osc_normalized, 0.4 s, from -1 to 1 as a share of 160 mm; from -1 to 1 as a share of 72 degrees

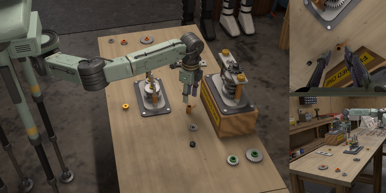R 769 -239 100, 0 0 -100, 69 72 0, 40. Base. Camera 438 -1233 1054, 11 73 -68, 98 -19 -4

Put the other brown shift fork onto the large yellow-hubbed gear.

[0.019, -0.020, -0.135, 0.005, -0.006, -0.142, 0.33, 0.000, 0.000, 0.000]
